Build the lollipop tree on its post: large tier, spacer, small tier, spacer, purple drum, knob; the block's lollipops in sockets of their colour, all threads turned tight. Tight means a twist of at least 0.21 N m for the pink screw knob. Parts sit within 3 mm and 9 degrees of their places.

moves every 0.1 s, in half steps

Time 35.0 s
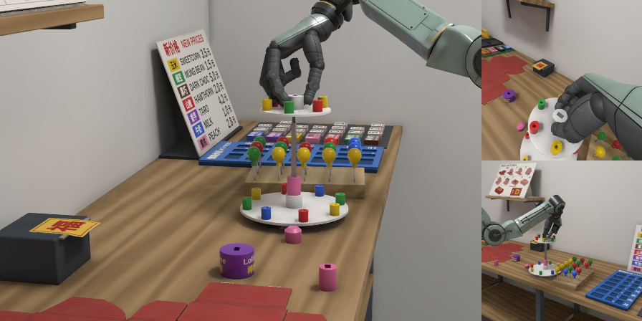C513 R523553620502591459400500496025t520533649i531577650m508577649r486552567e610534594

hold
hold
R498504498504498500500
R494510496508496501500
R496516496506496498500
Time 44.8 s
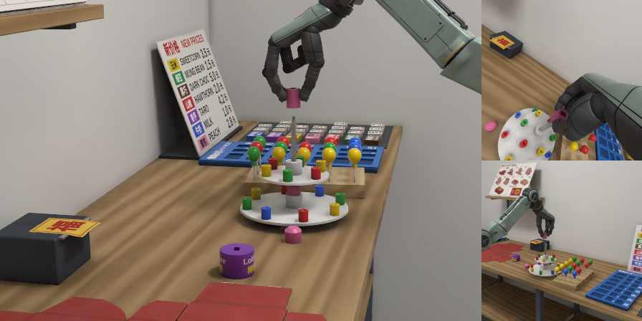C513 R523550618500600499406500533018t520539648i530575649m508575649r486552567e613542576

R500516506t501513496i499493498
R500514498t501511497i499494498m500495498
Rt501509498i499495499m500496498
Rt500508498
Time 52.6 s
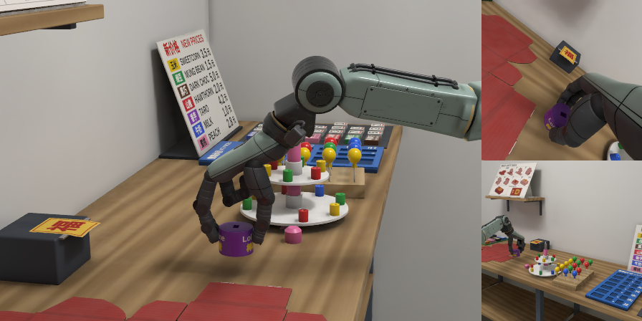C513 R496593549500600500404500529048t519523649i530589650m508589650r486552567e611544550

R510476525
R519462546
R523450564500502500500
R528442576
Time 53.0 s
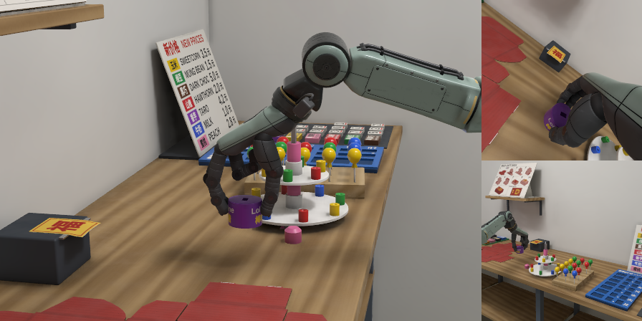C513 R499586558500600500404500529048t519523649i530589650m508589650r486552567e614545553

R530440581500502500500
R530440583500504500500
R530440583500504498500
R530440581500504498500
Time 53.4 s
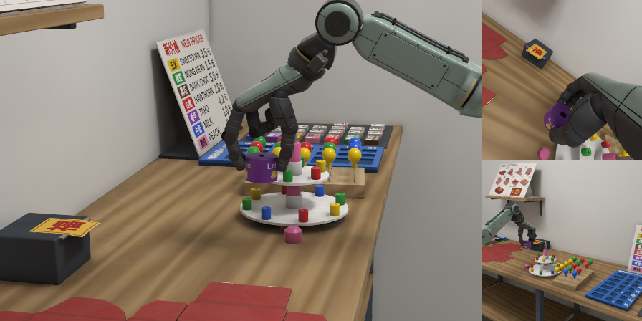C513 R507571578499600499405500532048t519523649i530589650m508589650r486552567e616546559

R528440580500504498500
R530438583502504498500
R530440585
R530444585500504500500
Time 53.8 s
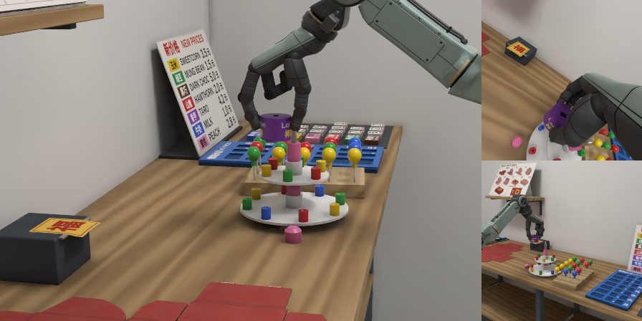C513 R514557597499600500406500534048t519523649i530589650m508589650r486552567e614545566

R532444585
R532452583500502498500
R528462578500502498500
R521482562
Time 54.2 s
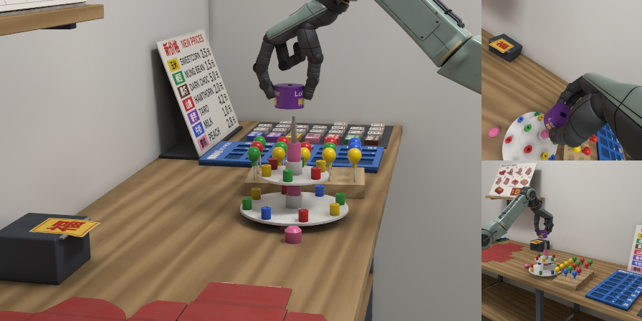C513 R521548615499600499407500536048t519523649i530589650m508589650r486552567e612542575

R515500541
R508516521
R504524506t500510499
R502518502
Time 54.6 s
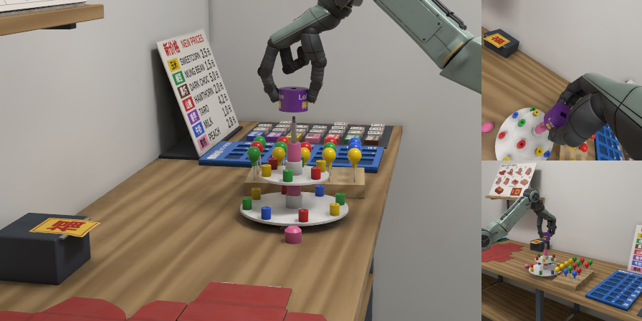C513 R523552619500600499407500536048t519523649i530589650m508589650r486552567e613542576

hold
hold
Rt500509498i500496500m500496499
R500500498t499508498
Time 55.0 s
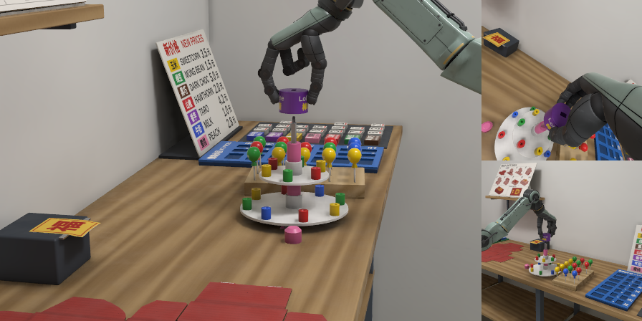C513 R523552619500600499407500536048t519523649i530590650m508589650r486552567e614542576

R498508496502500498500
R498516496504500498500t500508499
R500520498t501510499m500495499
R502524500t501511499i500495499
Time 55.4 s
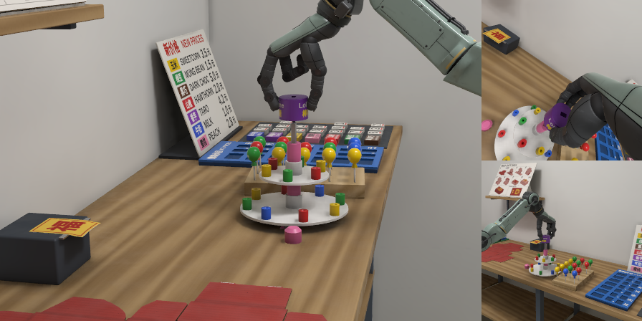C513 R523555618501600501407500536048t518523649i531589650m508589650r486552567e615543575

R500526500
R500526500
R500534500500506500500t501509499i499496500
R500540500500510500500
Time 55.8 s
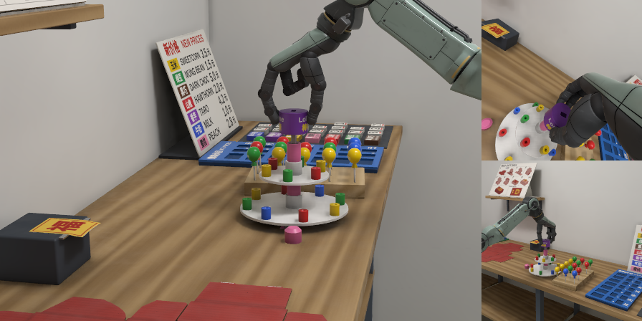C513 R523563619501600501408501539048t519523649i531589650m508590650r486552567e617545573

R500532498500508500500t501508499m500496499
R500520498i500497499
Rt501507499
Rm500497499
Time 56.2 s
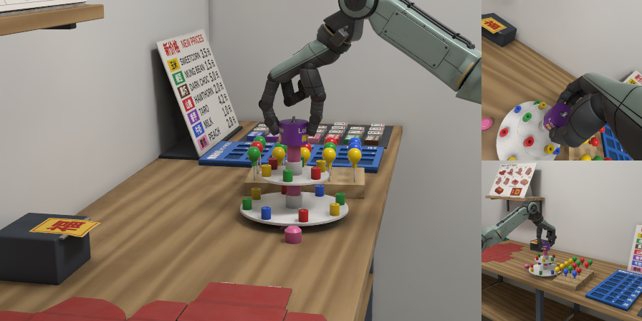C513 R523566618501600501409501541048t519523649i531589650m508590650r486552567e619546572

Rm500496499
R500500500t501509499i499496500
Rt501507499i499497500
R500502500t500502500i500499500m500499500
Rt500499500i501500500m500501500
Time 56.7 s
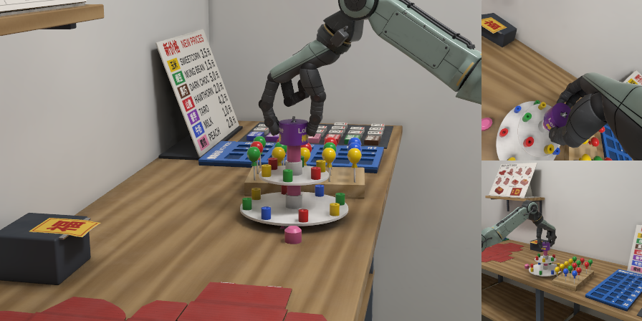C513 R523566618501600501409500541049t519522649i531590650m508590650r486552567e619546572

Ri500501500
Rt500499500i500501500m500501500
Rt500499500i500502500m500501500
R500496500t500497500i500503500m500503500
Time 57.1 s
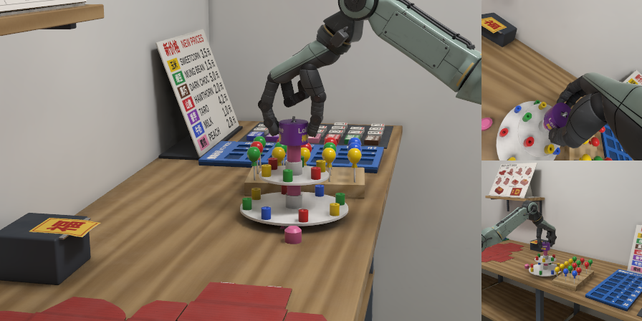C513 R523567618501600501409501541052t519521649i531591650m508591650r486552567e619546572

R500484500t500495500i500505500m500505500r500498503
R500472500r500497507
R500460496r500497508
R499454488r500498508
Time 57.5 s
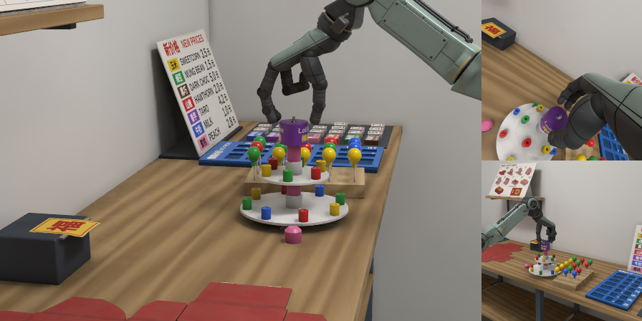C513 R523560618501600501409500541061t519516649i531596650m508596650r487549575e618545573

R496464472500498500500t501500500
R496484454r500500504
R495508433500496500500
R494526419500494500500
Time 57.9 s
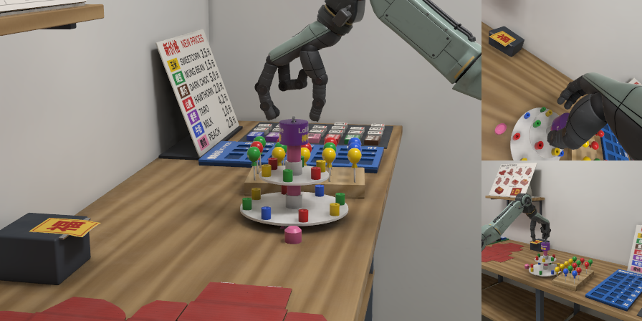C513 R521558606501600501408500539061t520516649i531596650m508596650r487548580e617545569

R494540417500494500500
R496552421498494500500
R497568434498492500500
R496580448498492502500
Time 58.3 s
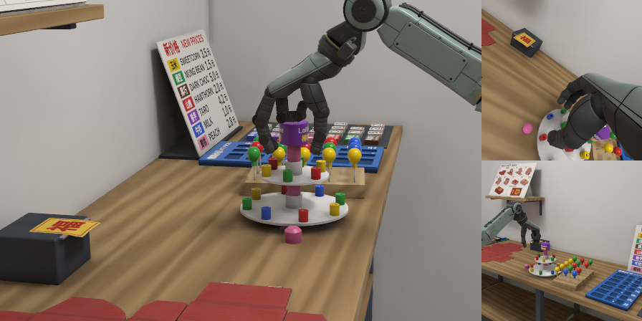C513 R520571589501600501406500534061t520516649i531596650m508596650r487548580e624548562

R497588462498492502500
R498590474500494502500
R499586486500496502500
R500574494
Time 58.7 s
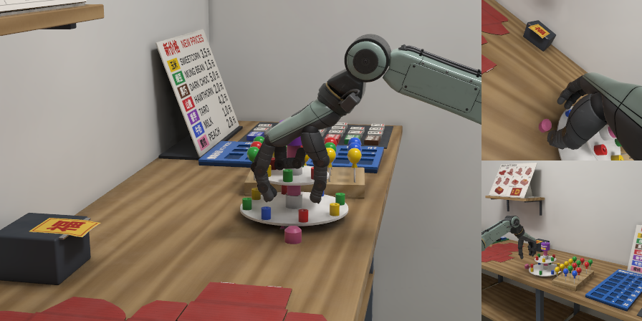C513 R520591584500600501405500530061t520516649i531596650m508596650r487548580e631550559

R502554498
R500532500
R500514502
R500502502500498500500
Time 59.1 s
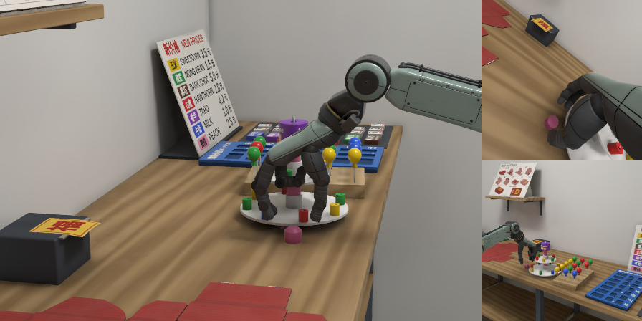C513 R520597584500600500405500530061t520516649i531596650m508596650r487548580e633551558

R500500500
hold
Rt500502500i500498500m500498500
R500502500t500505500i500495500m500495500
R500504500t500509500i500491500m500491500
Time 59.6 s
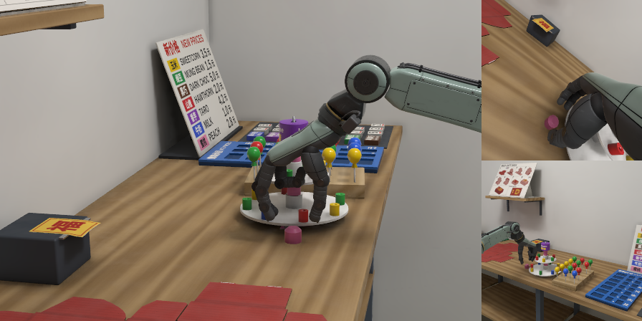C513 R520597584500600500404500529055t520519649i531593650m508593650r487548580e633551558

R500504500t500511500i500489500m500489500
R502506502t500511500i500489500m500489500
R502510502t500510500i500489500m500489500
R500516500t500510500i500494500m500495500
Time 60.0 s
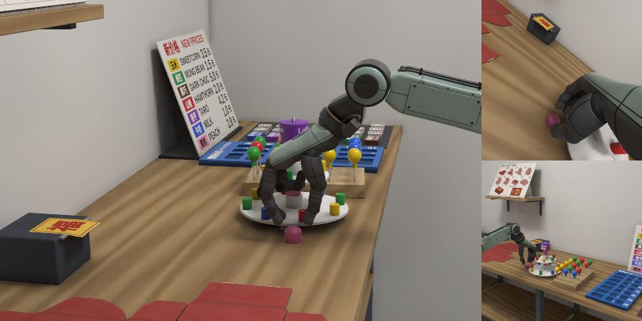C513 R520599584500600500404500529029t520532649i531579650m508579650r487548580e633551558

R500526498t500504500i500494500m500495500
R500532500t500504500i500497500m500497500
R500528500t500504499i499496499m500496499r500500499
R500520500t500506498i499496499m500496499r500500497
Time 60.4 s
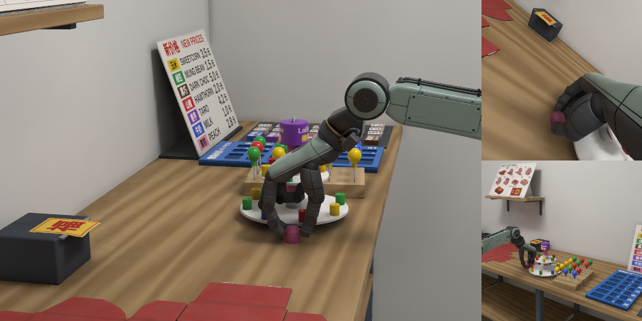C513 R520604584500600500404500529023t520534649i531576650m508577650r487549579e633551558

Rt501508498r500500496
hold
Rt501510498i500496499r500500497
Rr500500497
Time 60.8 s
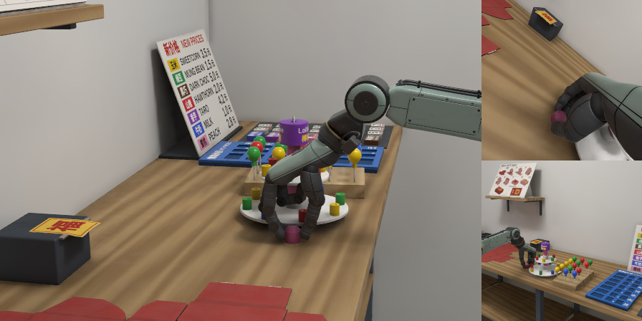C513 R520605584500600500404500529022t520535649i531575650m508576650r487549575e633551558

Rt500509498m500496498r500500497
Rr500501497
Rt500508498r500501497
Rm500496499r500501497
R502500500r500501497
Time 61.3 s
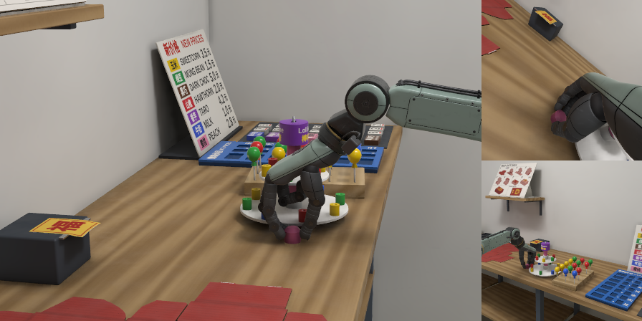C513 R520605584500600500404500529022t520535649i531575650m508577650r487550571e633551558

R502494500t501509498r500501497
R500480500r500501498
R498466500m500495498r500501499
R500464500i499496499
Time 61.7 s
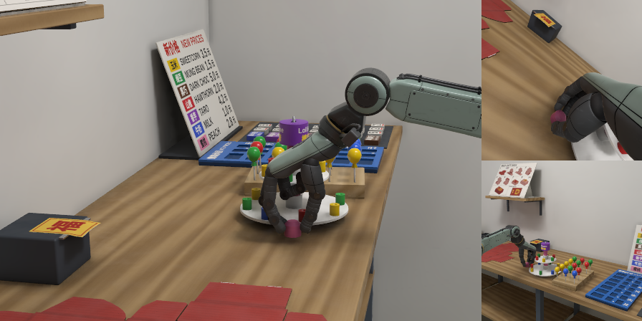C513 R520601584500600500404500529022t520535649i531575650m508577650r487551568e633551558

R500468500
R500482500
R500494500
hold
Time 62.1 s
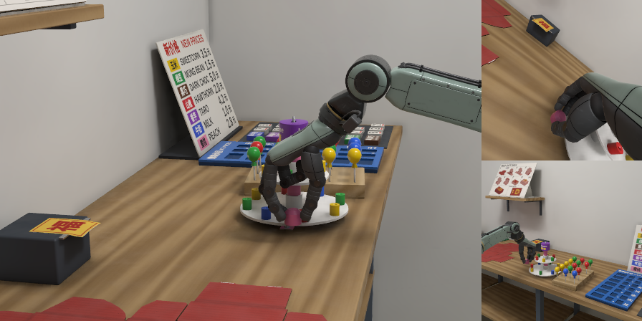C513 R520597584500600500404500529022t520535649i531576650m508577650r487551568e633551558

hold
R500484500
R500464502500496500500
R500442506500486500500
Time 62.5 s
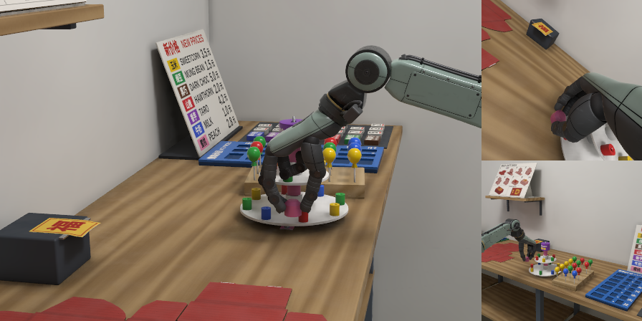C513 R520591584500600500404500526022t520535649i531576650m508577650r487551568e632551558

R501430512498476500500
R501430518498468500500
R500436522500466498500
R500442524500466498500
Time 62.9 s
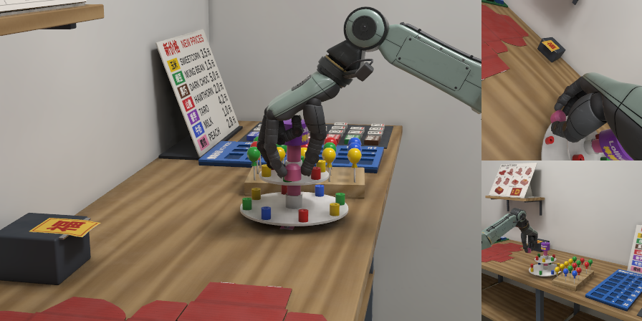C513 R520576588500600500400500503022t520535649i531576650m508577650r487551568e627549563

R502446528500466500500
R502450530500466500500
R502454532498466498500
R501458534498466498500
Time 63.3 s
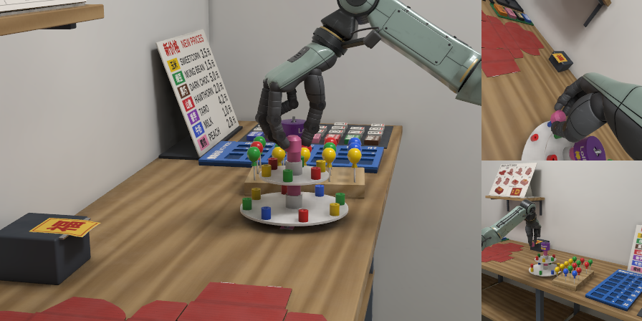C513 R521565595500600500403500476022t520535649i531576650m508577650r487551568e619546570

R501460536500466500500
R503460540500466500500
R503458542500466500500
R502458546500466498500
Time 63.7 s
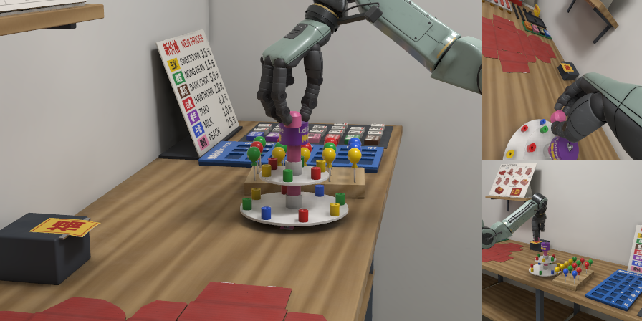C513 R522556604499600500413500451022t520535649i531576650m508577650r487551568e610540580

R504460552500468498500
R504464554498470500500
R502474552498474500500
R503494542500484500500
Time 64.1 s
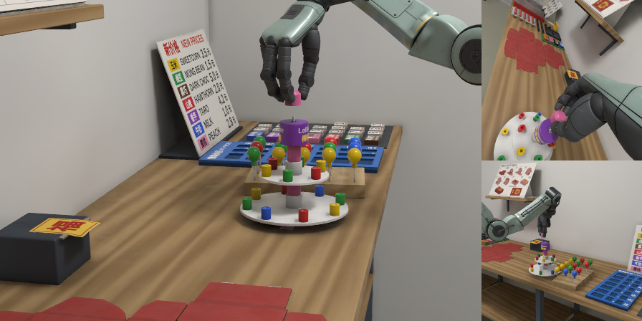C513 R522550616500600500425499433022t520535649i531576650m508577650r487551568e603531592

R502512528500492498500
R501522514
R500524504502500500500
R500516500
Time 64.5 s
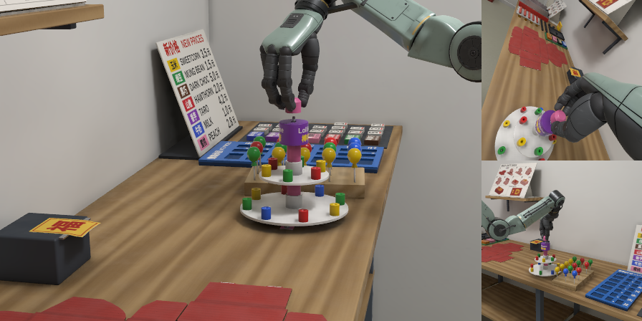C513 R523555619500600500427500432022t520535649i531576650m508577650r487551568e602530594

hold
hold
R502508498
R502516498
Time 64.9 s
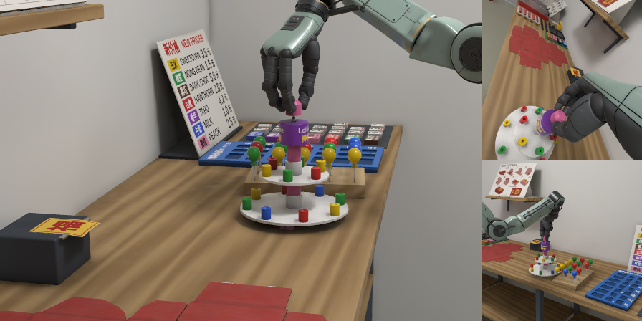C513 R523556619500600500427500432022t520535649i531576650m508577650r487551568e603531593

R500516498
R500514500
hold
hold
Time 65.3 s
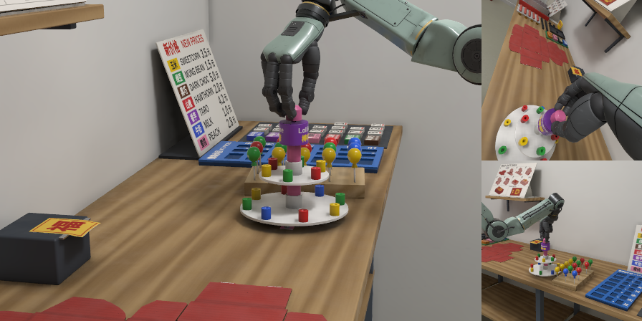C513 R523558619500600500427500432022t520535649i531575650m508576650r487551568e604531593

R500504500
hold
R500504500500504500500
R500504500498520500500
R500504500500540500500
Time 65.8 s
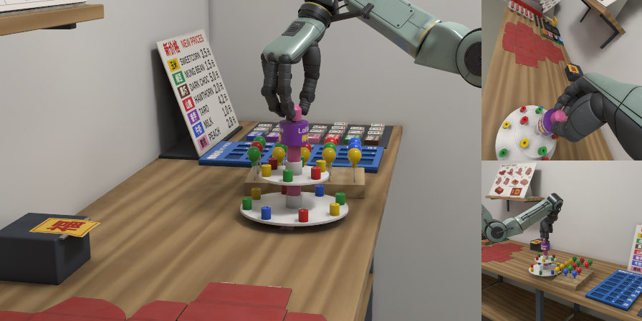C513 R523558619500600500420500440022t520535649i531575650m508576650r487551568e605533592

R500504500500562500500
R500504500500576500500
R500504498500578500500
R500504500500580500500
